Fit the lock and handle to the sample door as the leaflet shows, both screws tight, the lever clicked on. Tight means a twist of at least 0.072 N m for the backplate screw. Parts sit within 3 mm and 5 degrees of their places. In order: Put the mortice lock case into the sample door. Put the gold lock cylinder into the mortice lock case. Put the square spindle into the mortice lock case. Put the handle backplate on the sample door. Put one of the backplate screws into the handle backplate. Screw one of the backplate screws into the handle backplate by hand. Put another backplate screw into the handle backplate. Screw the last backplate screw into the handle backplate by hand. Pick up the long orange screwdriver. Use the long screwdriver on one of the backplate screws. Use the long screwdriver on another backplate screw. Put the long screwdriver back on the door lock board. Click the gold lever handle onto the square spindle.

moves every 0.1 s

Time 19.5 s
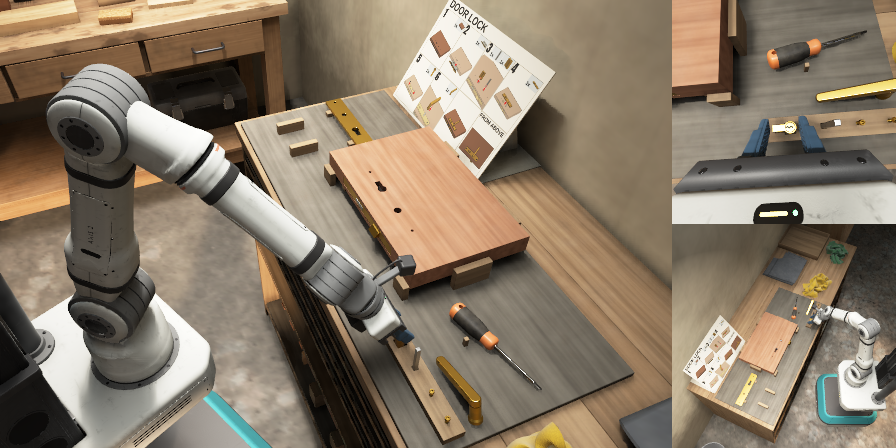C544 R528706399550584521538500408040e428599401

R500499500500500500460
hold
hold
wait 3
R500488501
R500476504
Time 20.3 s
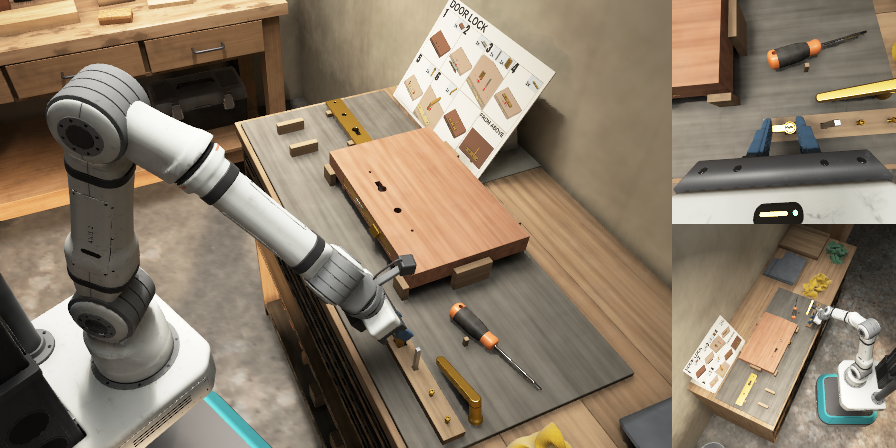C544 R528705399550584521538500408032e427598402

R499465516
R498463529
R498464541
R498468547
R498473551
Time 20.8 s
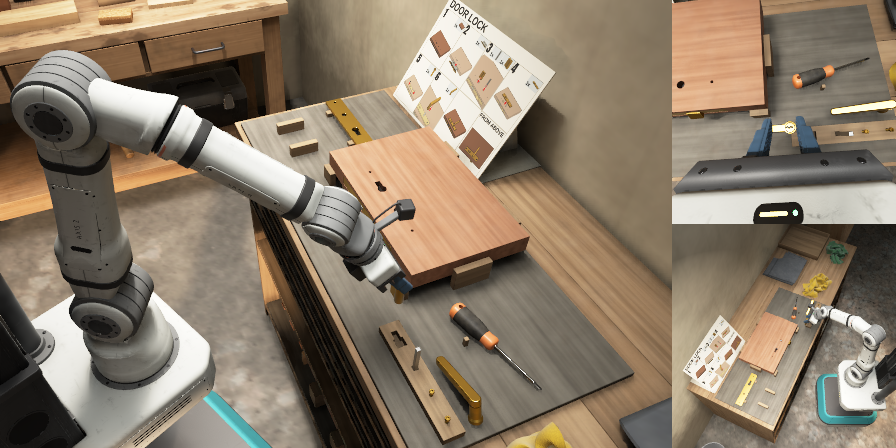C544 R527689411550584520538500408032e416596406

R498478553
R497487555
R498493556
R497498557
R497499558501500500500
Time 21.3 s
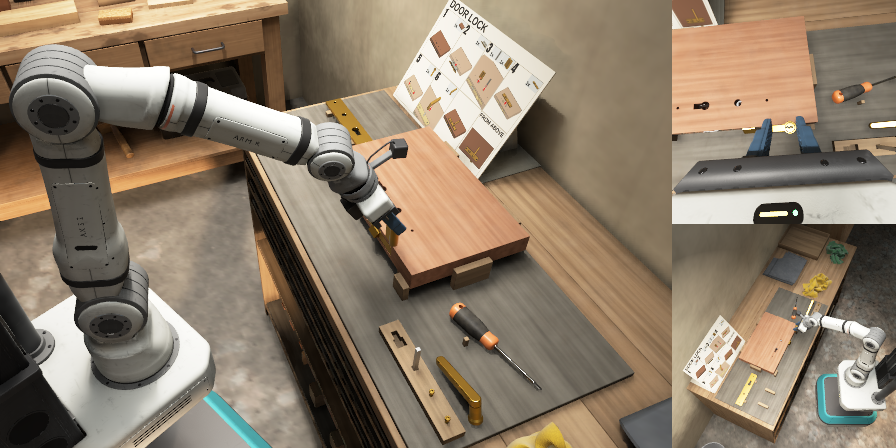C544 R526682441550584520538499408032e414596409

R497500558
R498500558
R498500557
R497501556
R497504555
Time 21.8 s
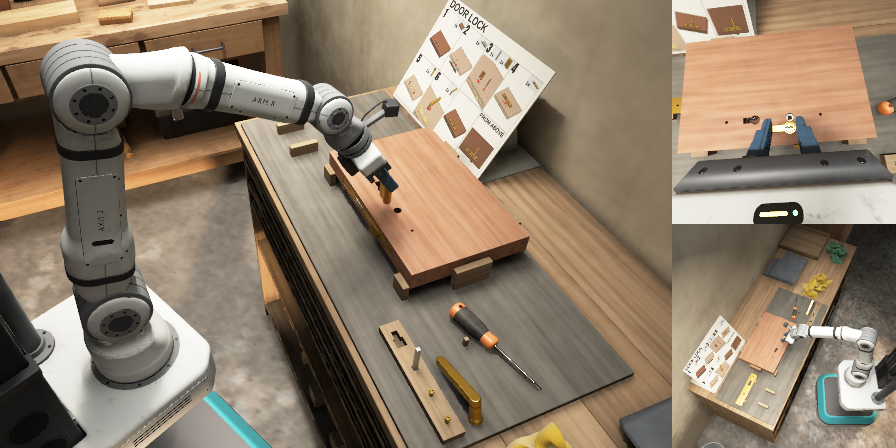C544 R525682470550584520538499407032e421597416

R498507550
R498513536
R499516520
R499511507
hold
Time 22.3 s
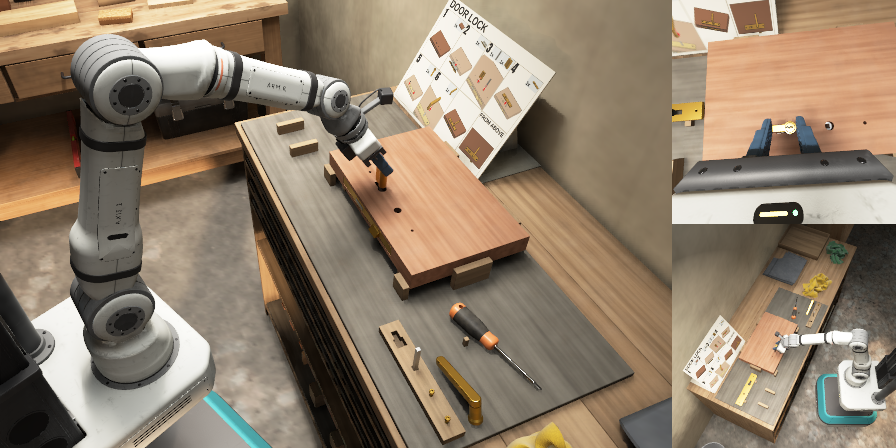C544 R525688486550584521538500407032e427600423

hold
hold
hold
R500502499
R501505499
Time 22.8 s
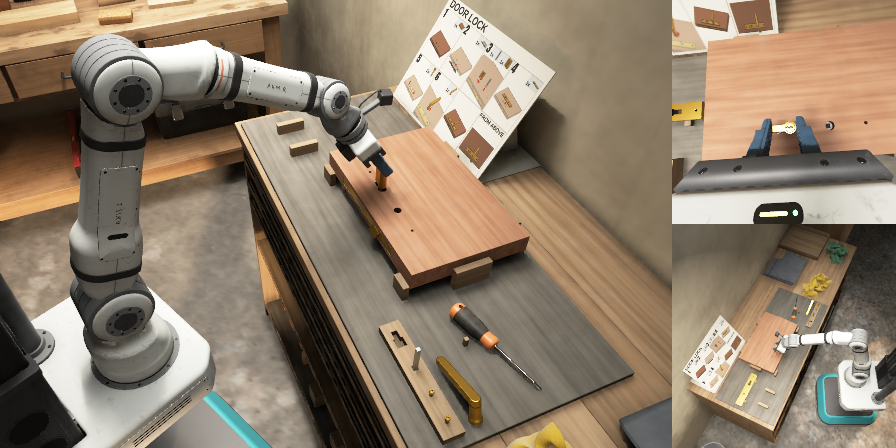C544 R525688485550584521538500408032e427600423

R501508500
R500509500
R499510500
R499511500
R500512500
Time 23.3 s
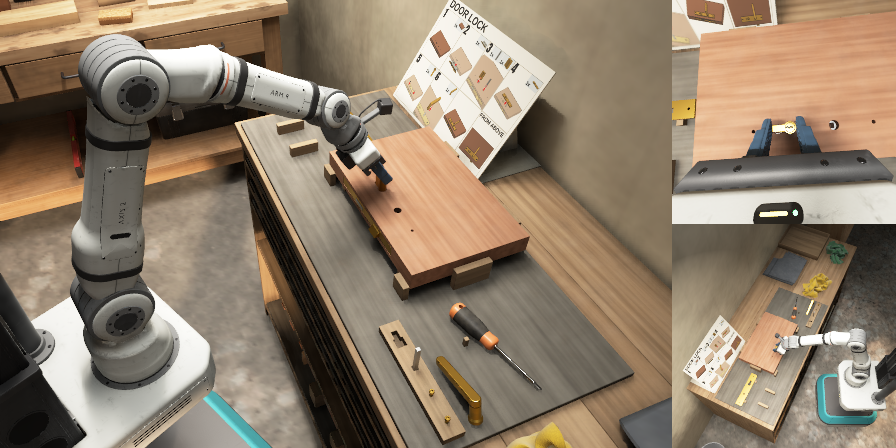C544 R525693485550584521538500408032e429600425

R500513500
R500513499
R500513500
R500508500
R500503500
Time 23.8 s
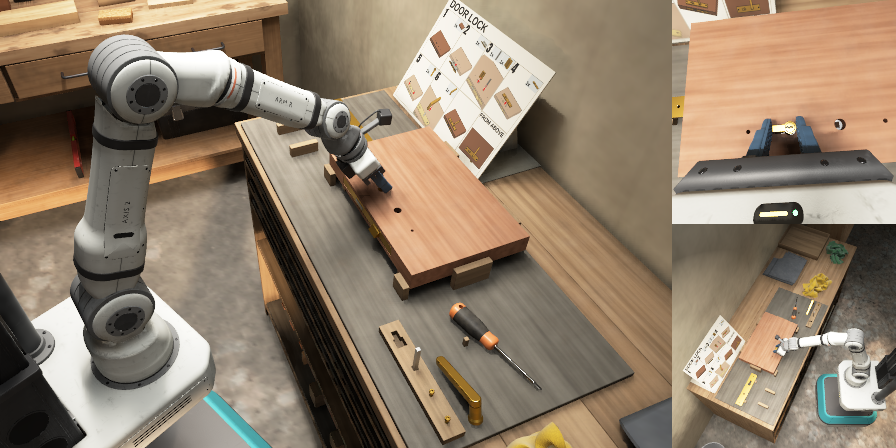C544 R525699485551584521538500408032e431601426

hold
hold
R499501500500500501515
R499501500500500501514
hold
R500501500
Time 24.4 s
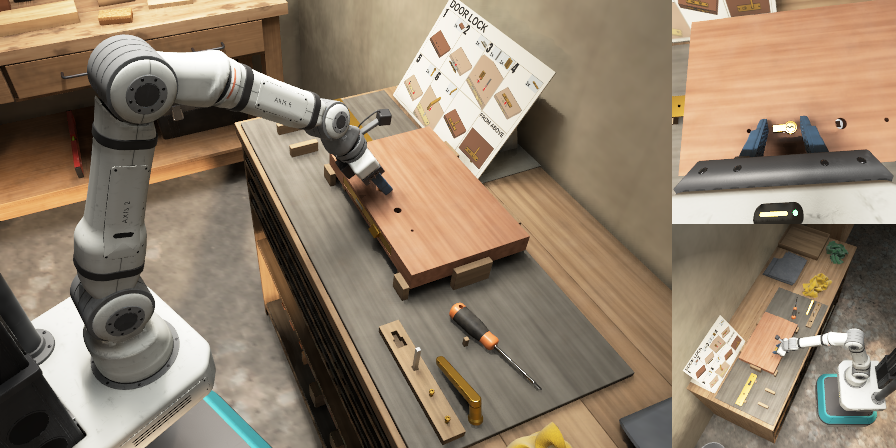C544 R524699486550584521538500408046e431601426

hold
hold
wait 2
R495491496
R490482490
R489477475
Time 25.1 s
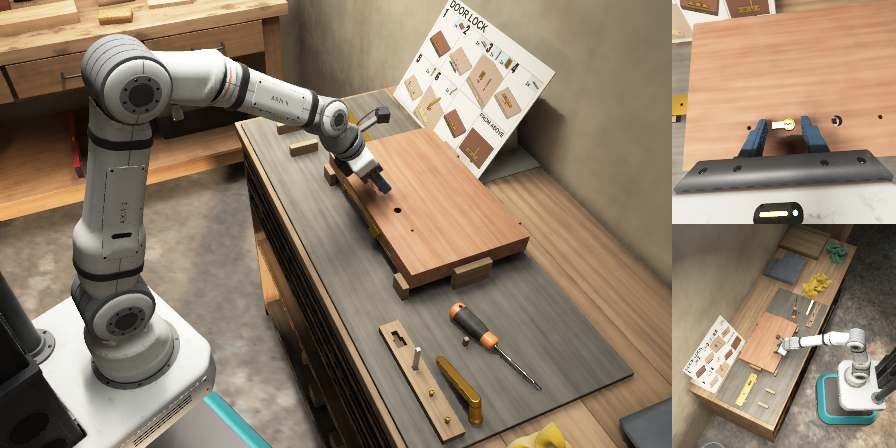C544 R523696484550584521538500408046e428600424

R492482461
R497489449
R500494444500500500482
R503497442
R504498442
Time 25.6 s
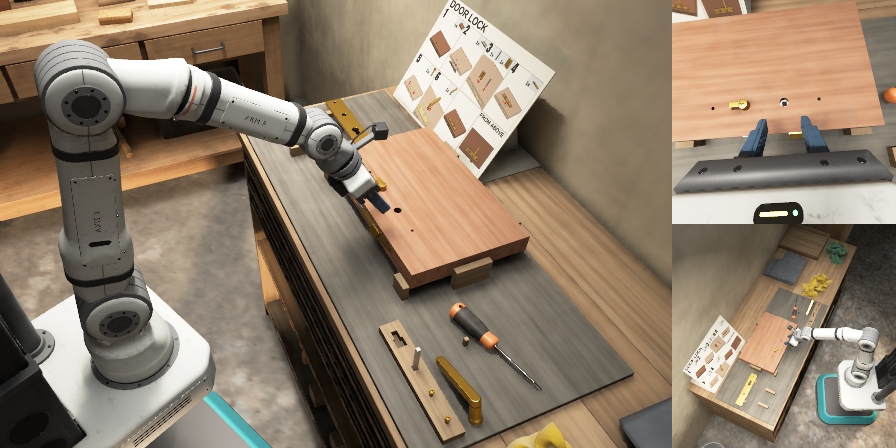C544 R521690460550584521538501408041e418597413

R504498442
R503499441499500501500
R503499441
R504499441
R504498441
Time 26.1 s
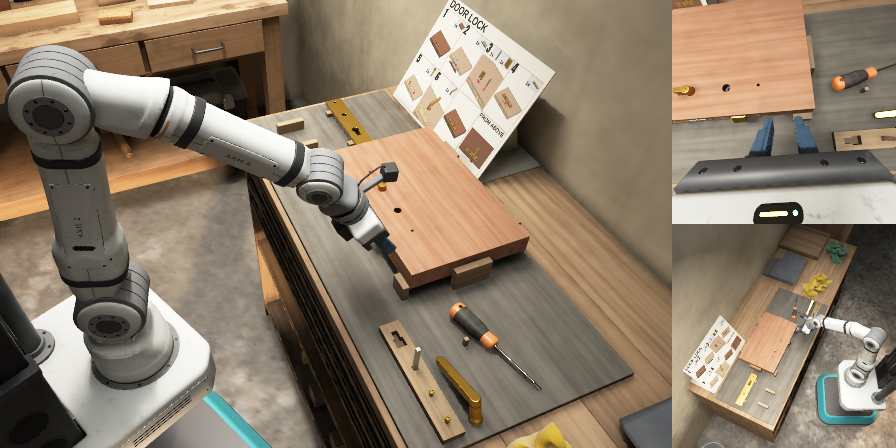C544 R523690431549584521539501408028e413596408

R504499441
R503499442
R503499442
R504499441
R504500441
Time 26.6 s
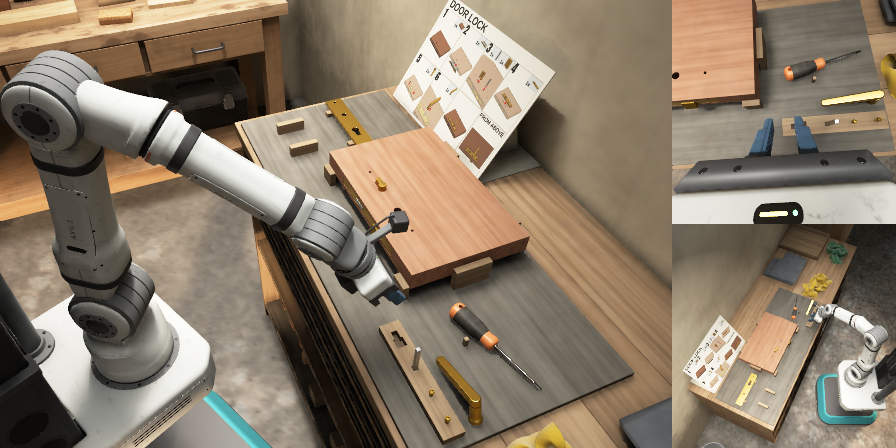C544 R524689402549584522539501408028e415596405

R506504445498500501500
R508509453
R511515470
R511517486
R507511496
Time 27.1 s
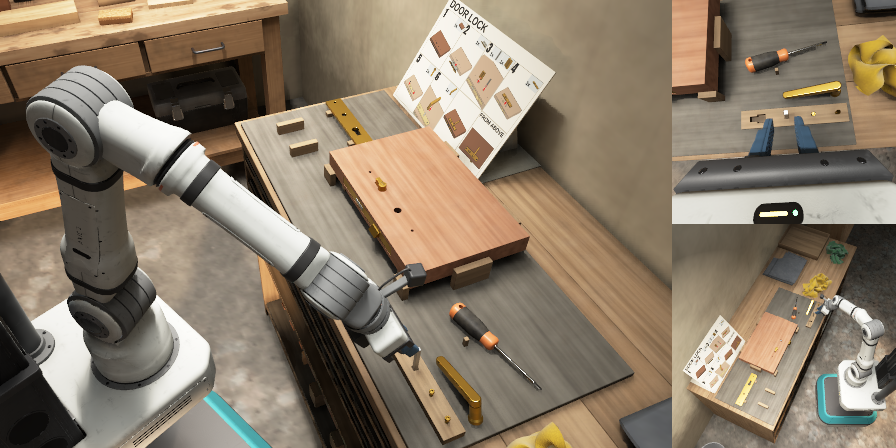C544 R528694382548585521539500408028e424598399

R503505499
hold
hold
hold
R503506502500501500500
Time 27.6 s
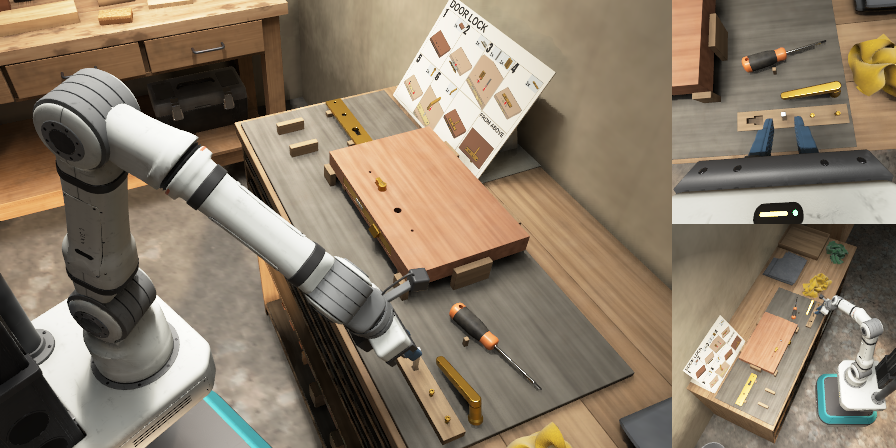C544 R529695382549585520539500408028e425598398

R507512504
R510517505501501500500
R510516504
R508513503
R506510502
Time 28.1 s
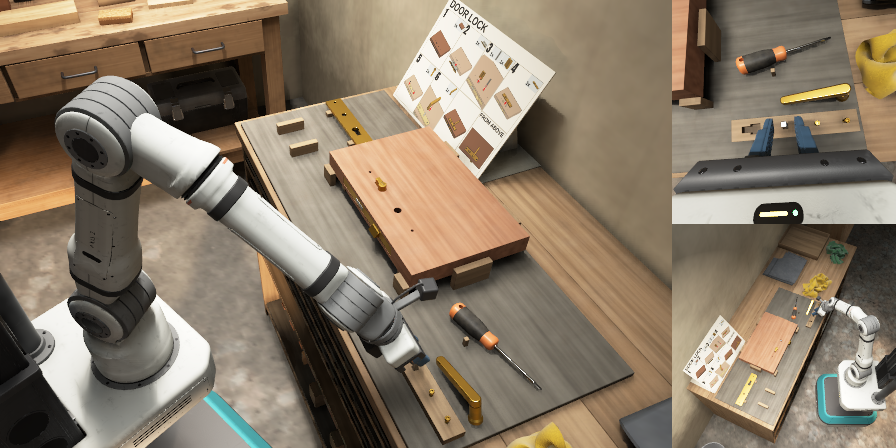C544 R533702384549585520537501407028e432600397

hold
hold
hold
R500500500500500500472
hold
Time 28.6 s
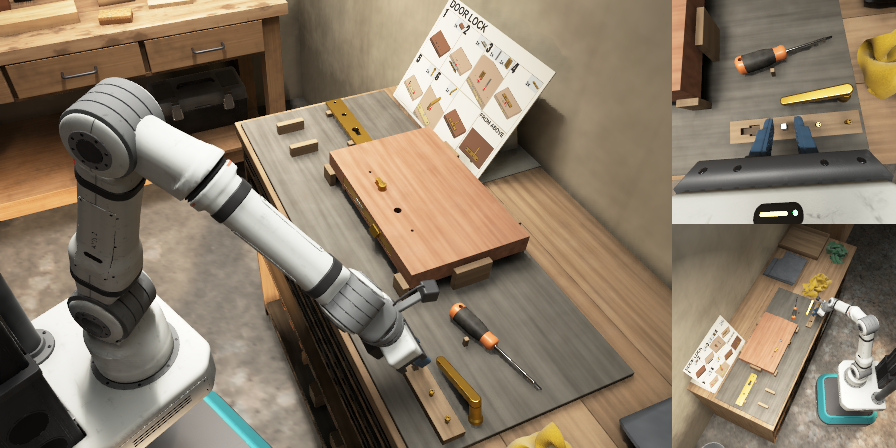C544 R534703384549585520537501407023e433600397

hold
hold
hold
hold
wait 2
R500488501
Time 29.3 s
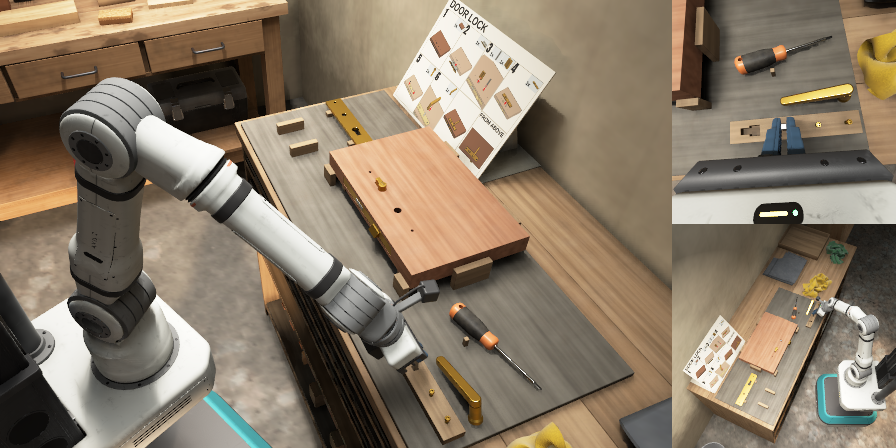C544 R534703384549585520537501407007e433600397

R500476504
R499466515
R499464527
R500465538
R499468544
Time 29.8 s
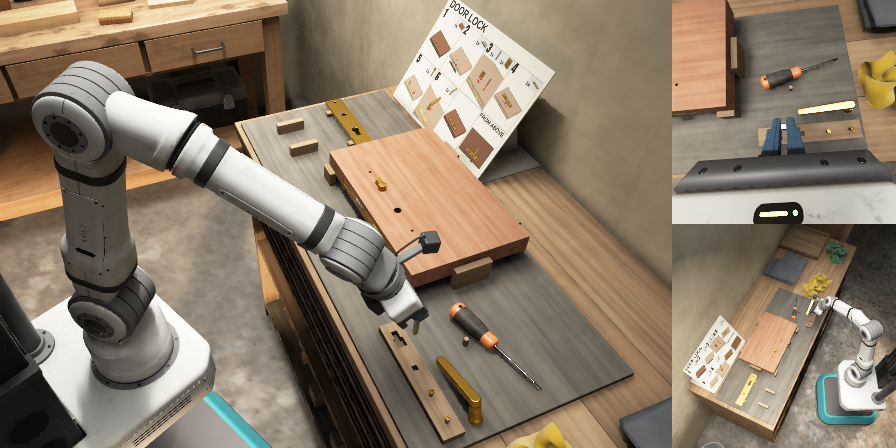C544 R534687396549585520537500407007e424598402

R499474548
R499478551
R499486553
R499493555
R498498555500499500500
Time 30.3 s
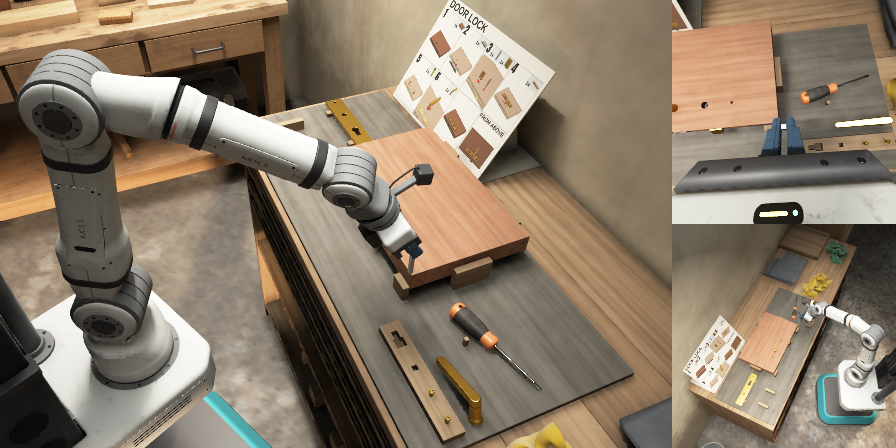C544 R533679422549585520537500407007e418596407

R498499555
R498500555
R499500556
R499500556
R499500555
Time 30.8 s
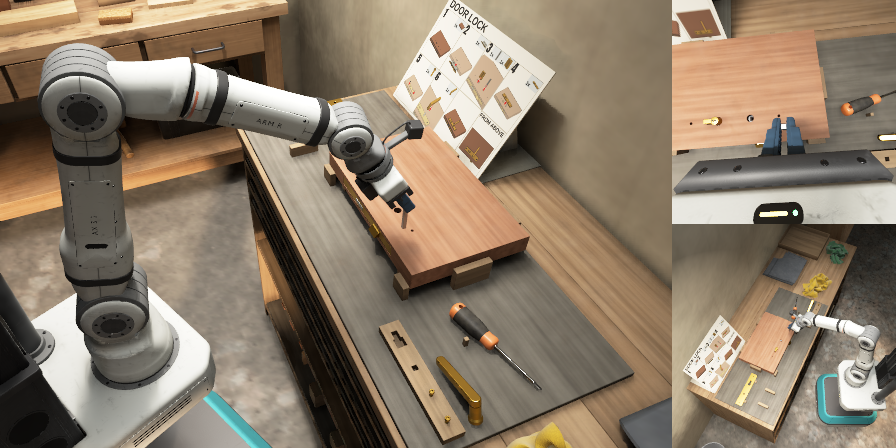C544 R532679449549585519538499407007e420597411

R498504552
R499507547
R499512533
R500514519
R499511507
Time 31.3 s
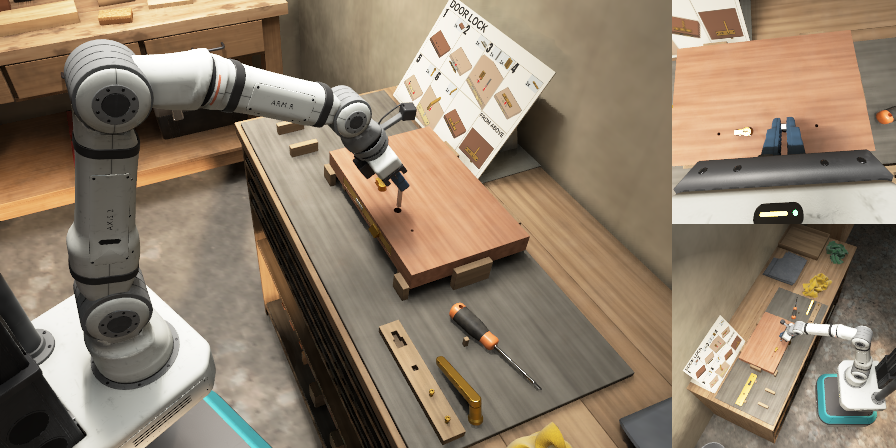C544 R532683466549585520538500407007e426599417

hold
R500500499
hold
hold
hold
R499505500500499500500
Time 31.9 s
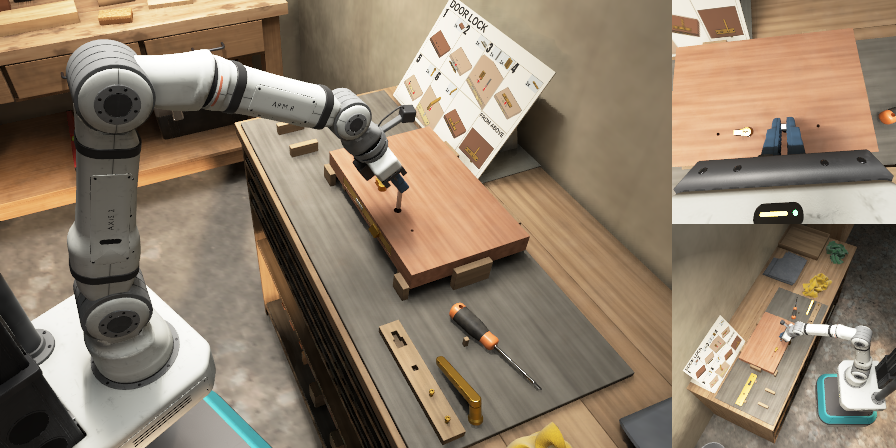C544 R532685467549585520538500407007e427599418

R499511500
R499514500501499500500
R500512500
R500512500
R500513500
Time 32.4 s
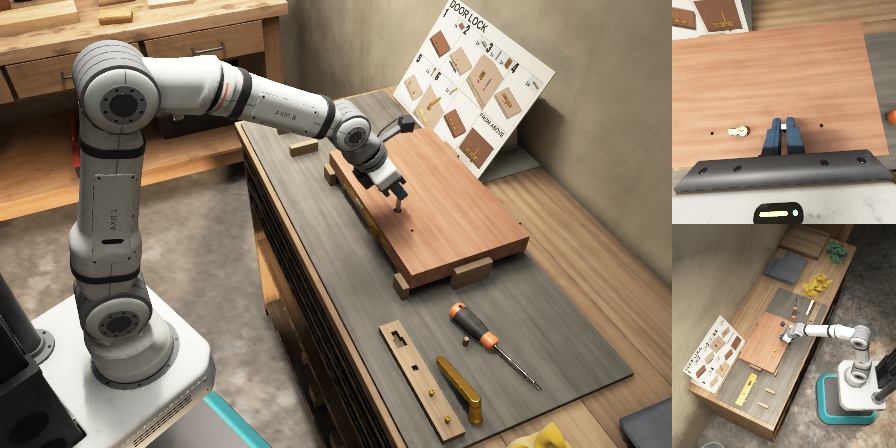C544 R532690467549585521539501408007e429599418

R500515500
R500515500
R500510500
hold
hold
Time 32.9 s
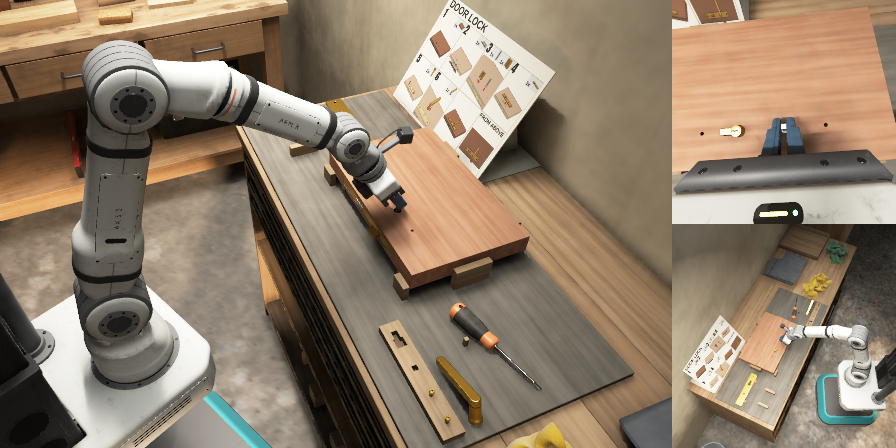C544 R532696467549585521539501408007e431600419

R500501500499500500515
hold
R500501500500500500500
hold
hold
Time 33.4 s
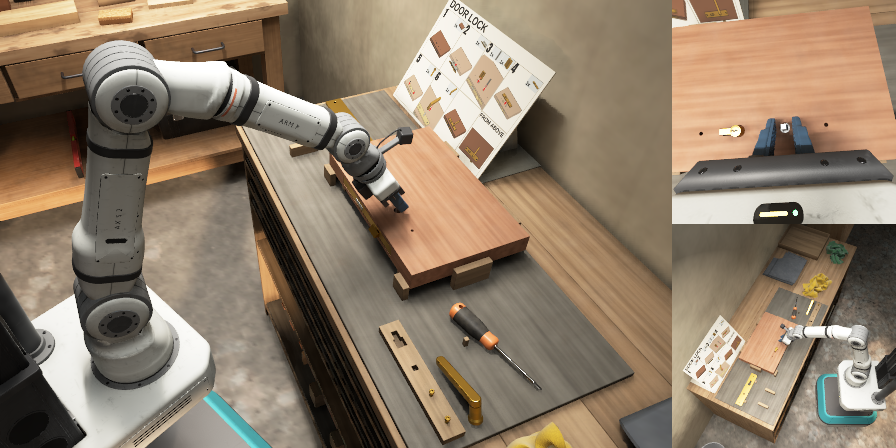C544 R532696467549585521539500408022e431600419

hold
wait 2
R494490497
R488480497500499500500
R484477503499496501500
R486484514498491502500
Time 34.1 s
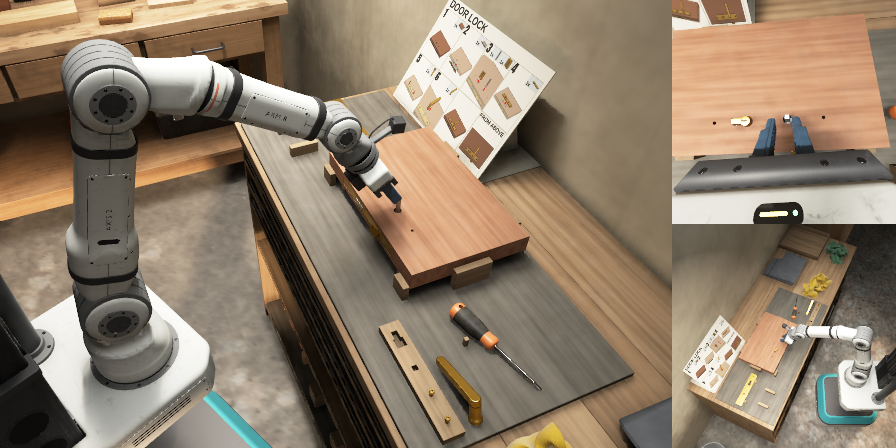C544 R527689467548585522542500409022e426598417

R489493526496487503500
R490499534496483504500
R491503539495481504500
R493506541496481504500
R493506541496481503500
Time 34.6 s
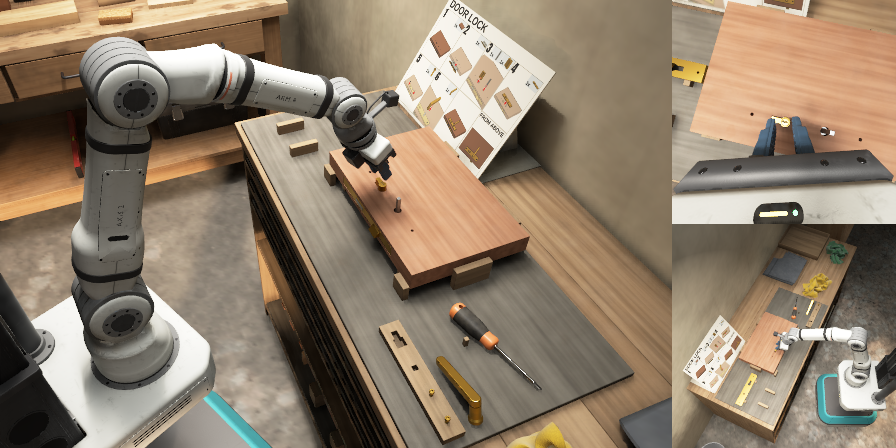C544 R523690485535590528567497426022e430600422

R493507540497481503540
R493506540498480503540
R493506540498480503540
R493505541499480502535
R493505540500481502500
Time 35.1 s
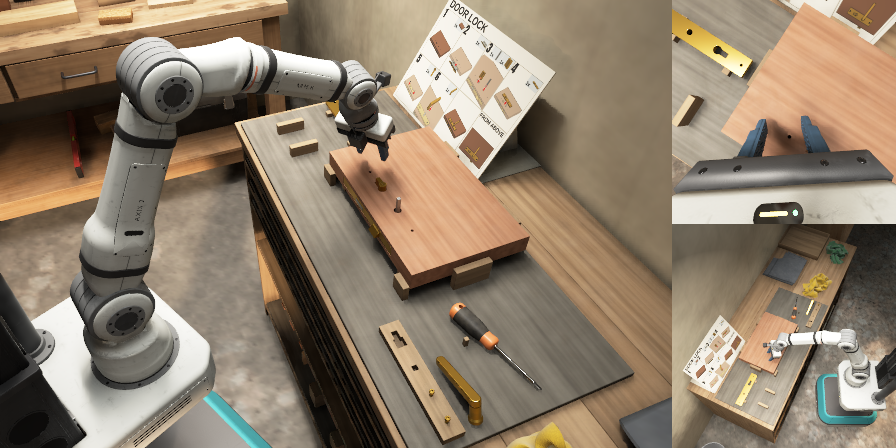C544 R519693505520592533588498453051e438605432

R493505540500481502500
R493505540500480502500
R493504541501480502500
R493504540502480501500
R493504540503480501500
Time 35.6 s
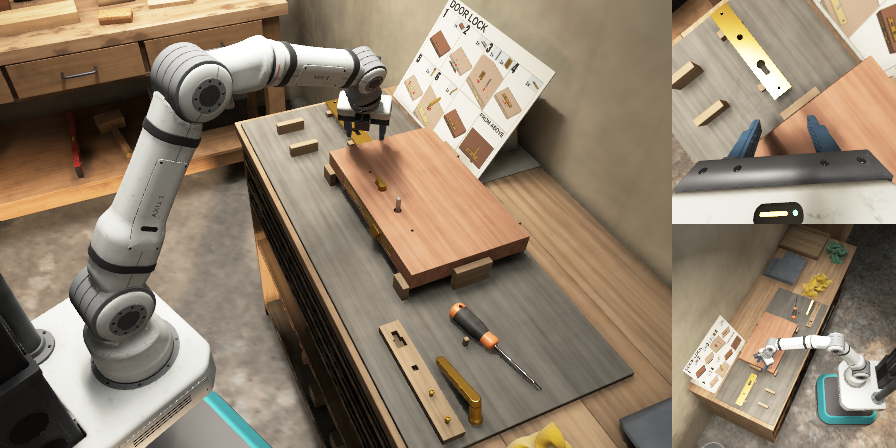C544 R516695525505592538599501486064e446612443

R493505540504480501500
R493505540505481501500
R493506540505481500500
R492507540505481500500
R492509541505481500500
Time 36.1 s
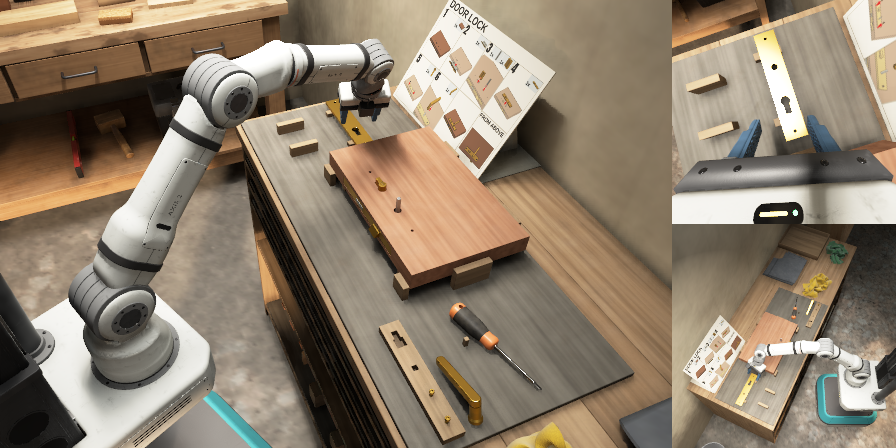C544 R512698546490589544598502520064e454623455

R492512540505482500500
R492516538505484500500
R493518530504490500500
R495517519502495500500
R496510509
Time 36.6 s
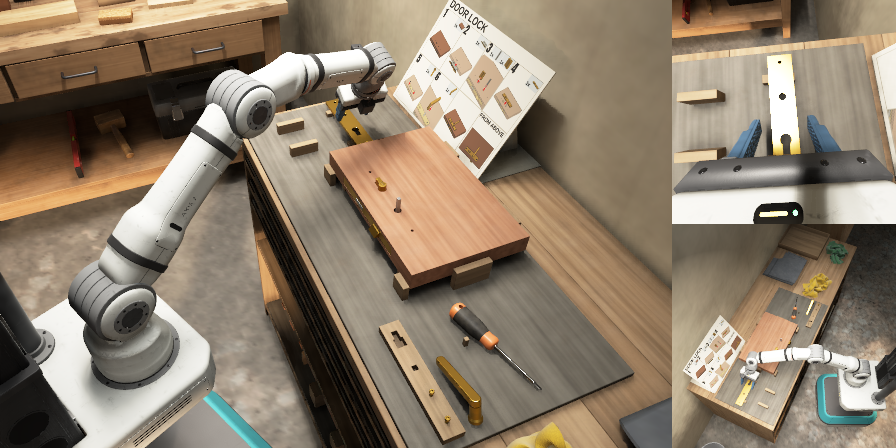C544 R509706561481587546592500538064e459637466

R498504503
hold
hold
hold
R499507504
R497514507
